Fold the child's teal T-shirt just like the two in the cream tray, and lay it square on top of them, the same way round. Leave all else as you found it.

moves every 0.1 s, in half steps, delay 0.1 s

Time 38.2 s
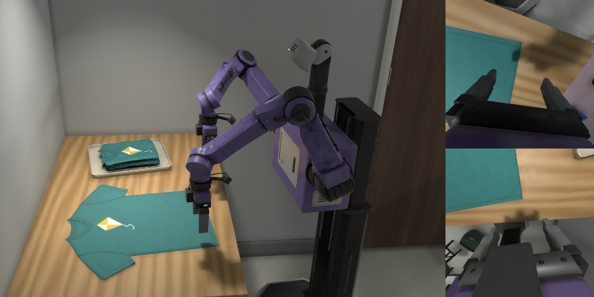C527 R493726685500600500478500597094e525660762 L489739595500600500523500403094e558636592

hold
R491498509
R479494525
R463492543
R451488557
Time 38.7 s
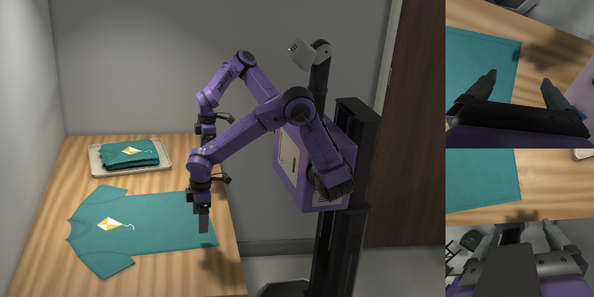C527 R491725687500600500478500597094e525660763 L489739594500600500523500403094e558636592

R442488568
R435486575e510534531
R430484582e510534529
R425482588e507532525
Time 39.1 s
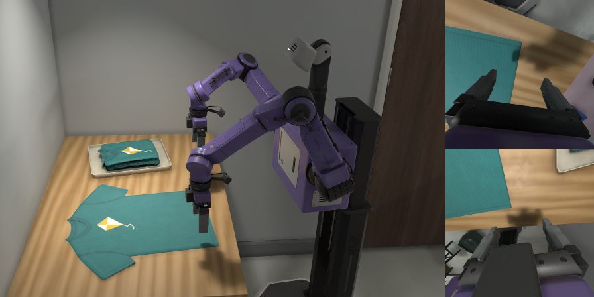C527 R482723698500600499478501597094e528665768 L489739595500600500523500403094e558636592

R419482593e505528520
R414480600
R412480602
R409480604
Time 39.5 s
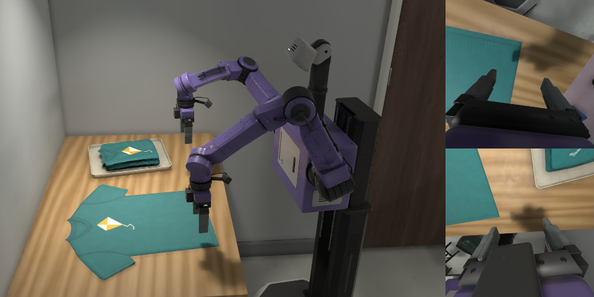C527 R469720713500600499478501597094e529670772 L489739595500600500523500403094e558636592

R409480604
R409480604e480504488
R410480602e474502483
R414480600e469502478
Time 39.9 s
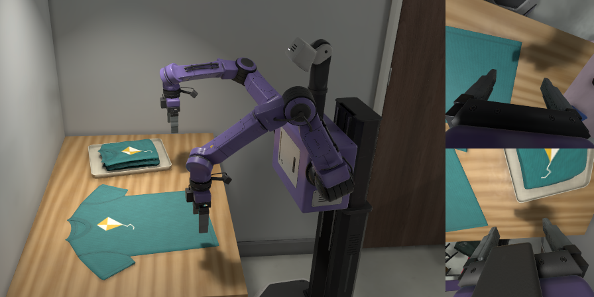C527 R454717730500600499478501597094e527671771 L489739595500600500523500403094e558636592

R417480595e466498472
R421482591e461496467
R428482582e459496463
R433484575e456498459
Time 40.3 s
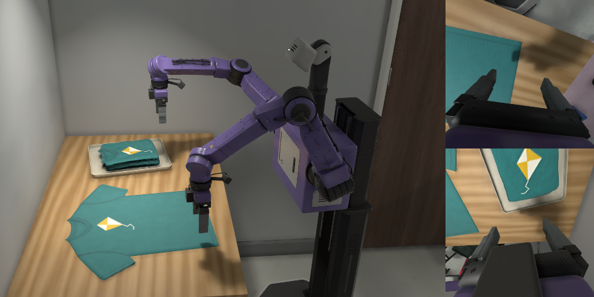C527 R441714745501600499478501597094e522671767 L489739595500600500523500403094e558636592

R440486566e456502457
R445488557e454506455
R459490544
hold
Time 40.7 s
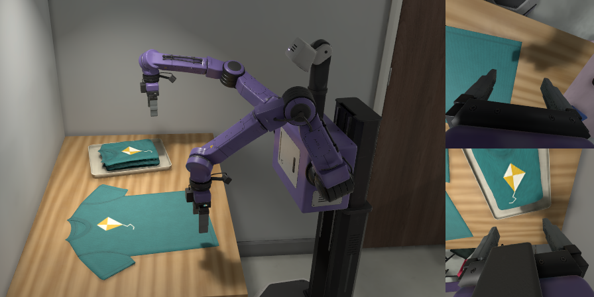C527 R432712756501600499478501597094e515671761 L489739595500600500523500403094e558636592

hold
hold
hold
hold
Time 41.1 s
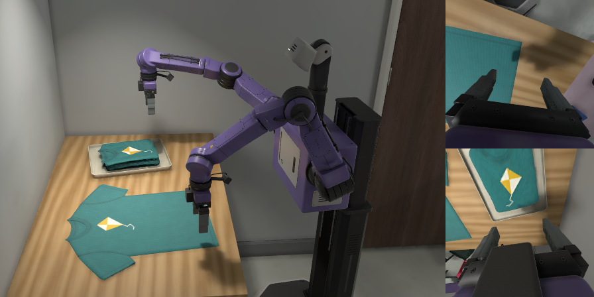C527 R430711758500600500478500597094e512671758 L489739595500600500523500403094e558636592

hold
R500500498500502500500
R500508488500508500500
R501518476500516500500
R503528461500524500500
